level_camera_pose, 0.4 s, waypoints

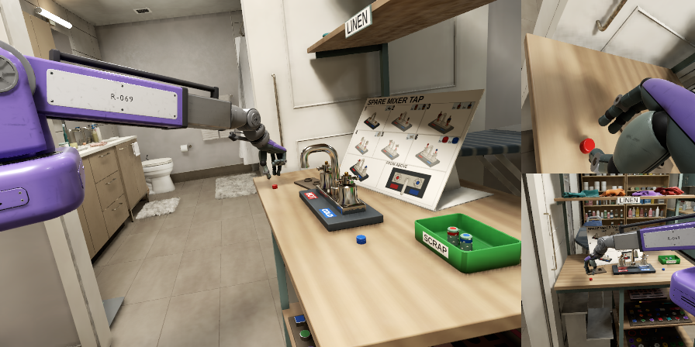R 10 249 1068, 0 100 0, 62 0 78, 29, tips 15 25 121, 23 69 123, 6 69 123, -8 31 77, -18 32 69. Base. Camera 304, -3 22 97, 99 13 0
R502562517500600500562500578029t500500500i500500500m500500500r500500500l500500500 B500500500

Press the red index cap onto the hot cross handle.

R503562517500600500562500578033t500498501i501502500m500503500r499500501l500500502
